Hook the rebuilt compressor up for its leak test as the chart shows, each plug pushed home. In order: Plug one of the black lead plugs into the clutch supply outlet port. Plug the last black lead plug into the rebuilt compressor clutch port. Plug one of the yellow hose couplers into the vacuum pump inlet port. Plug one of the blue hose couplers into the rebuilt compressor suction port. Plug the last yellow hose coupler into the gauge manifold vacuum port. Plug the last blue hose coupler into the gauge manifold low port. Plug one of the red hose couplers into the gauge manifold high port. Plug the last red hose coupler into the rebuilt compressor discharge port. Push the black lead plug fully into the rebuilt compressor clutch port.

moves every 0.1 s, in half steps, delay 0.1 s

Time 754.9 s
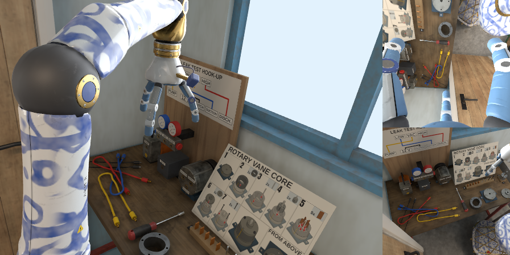C524 R491569404500600500403500476142t500418647i571541647m429541647e463531332

hold
B501502497
B503507490
B505513480
B507519470
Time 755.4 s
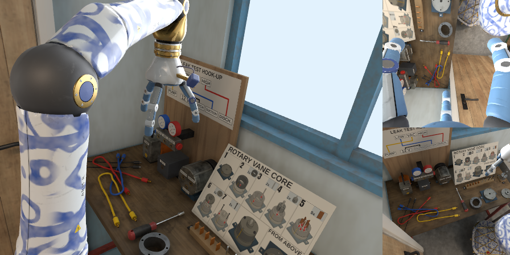C524 R491569404500600500403500478142t500418647i571541647m429541647e462531333

B510526461
B514532452
B516537444
B518541437
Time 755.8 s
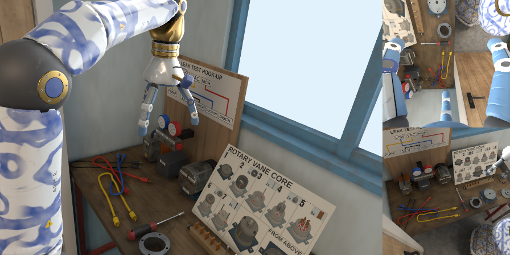C524 R490569402500600500401500488142t500418647i571541647m429541647e454531335

B520545430
B522548425
B523550422
B523552420
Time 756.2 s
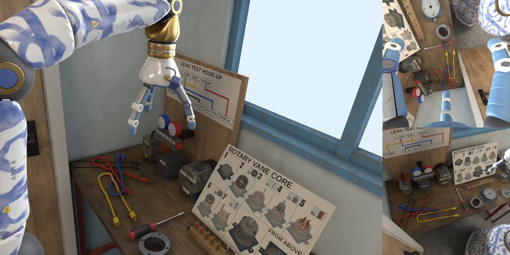C524 R488569399500600500400500509142t500418647i571541647m429541647e439531341

B523553419
B524553419
B524551421
B522548425
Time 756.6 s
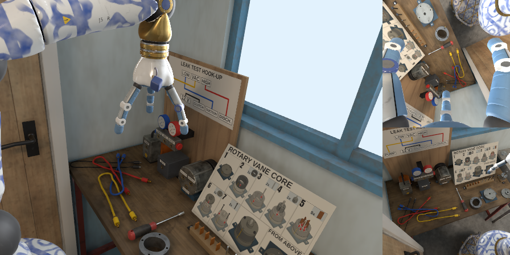C524 R484569396500600500406500535142t500418647i571541647m429541647e423531352

B520546429
B519543435
B517539441
B514534448
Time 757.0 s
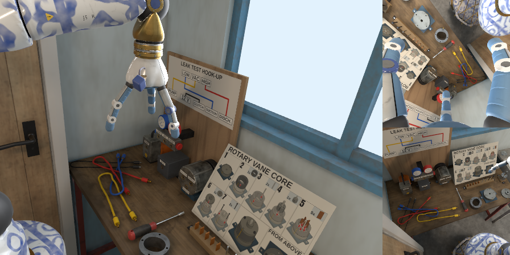C524 R481569395500600500415500552142t500418647i571541647m429541647e411531364

B512528456
B509522466
B506516476
B504509486
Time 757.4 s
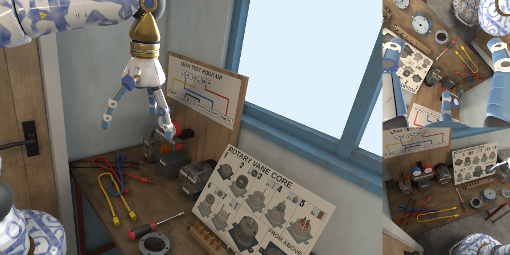C524 R479569395500600500423500564142t500418647i571541647m429541647e406531373

hold
hold
hold
hold
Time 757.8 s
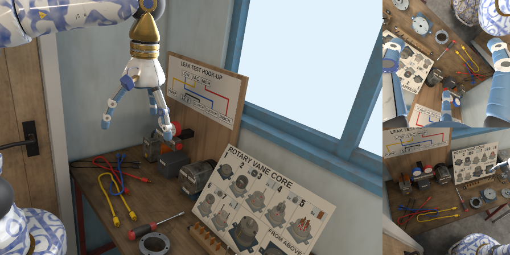C524 R479569394500600500424500565142t500418647i571541647m429541647e405531375

hold
hold
hold
R500506500e500506500
R500518500e500518500
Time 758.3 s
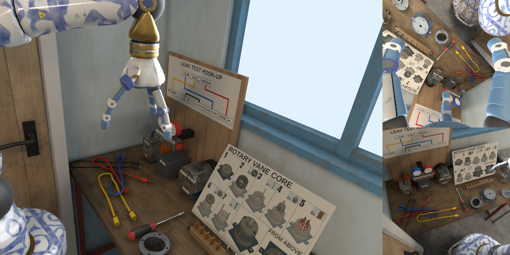C524 R479569394500600500424500565142t500418647i571541647m429541647e405531375

R500532500e500532500
R500544500e498540500
R500552500e496542500
R500550500e498542500
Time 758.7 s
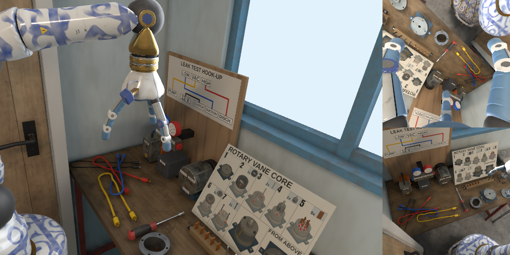C524 R479575394500600500424500565142t500418647i571541647m429541647e405537375

R500542500e500542500
R500538500e500542500
R500540500e500542500
R500540500e500542500
